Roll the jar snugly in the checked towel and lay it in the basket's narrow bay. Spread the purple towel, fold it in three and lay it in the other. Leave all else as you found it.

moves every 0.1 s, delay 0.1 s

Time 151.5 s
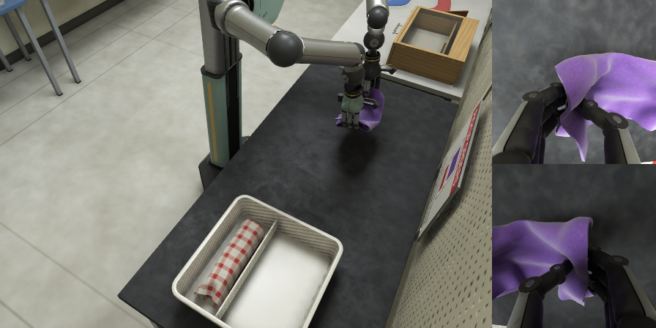C549 R609740510525597499449512415009t500490642i523512645m500517646r477512645e528642483 L631740553512597479449488415007t500510643i523493644m500485647r477492645e626643638

R516487480498500497500 L515487481497499496500
R508492491498500498500 L508492490498499497500
R502496498t500514493
Rm500488496
R499499501500500499500 L499499502
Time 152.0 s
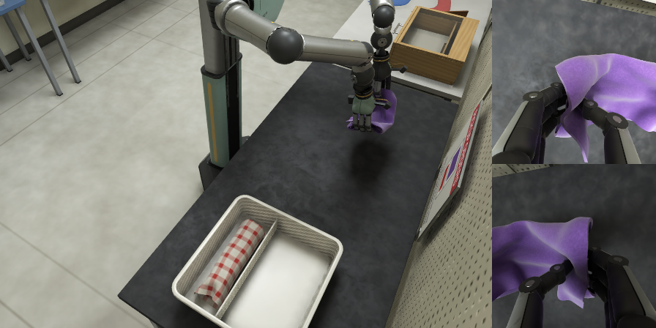C549 R616735502529596496450512414009t500490642i523511645m500517646r477512645e528639484 L637735545518595476449488415007t500510643i523494644m500485647r477492645e624640632

hold
R499500501
hold
hold
hold
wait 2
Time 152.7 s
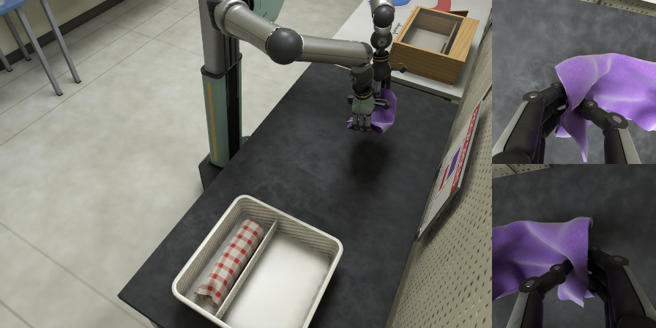C549 R616735502530595496450512414009t500490642i523511645m500517646r477512645e528640483 L637735545518595476449488415007t500510643i523494644m500485647r477492645e624640632

B500498500
B500494500
B499488500
B499482500
B499477500
B499472500
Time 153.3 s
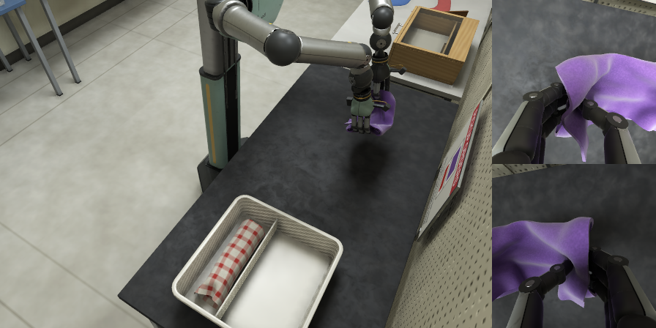C549 R614735499530595496450512414009t500490642i523511645m500517646r477512645e525640479 L635735542518595476449488415007t500510643i523494644m500485647r477492645e621640628

B499467500
B498461500
B498457499
B498453499
B498448500
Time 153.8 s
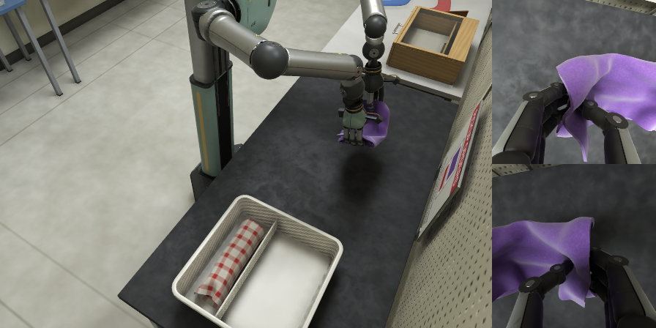C549 R603735482530595496450512414009t500490642i523511645m500517646r477512645e515640463 L624735525518595476449488415007t500510643i523494644m500485647r477492645e611640612

B498445500
B498441500
L499499500 B497439499
B497437499
B497434500
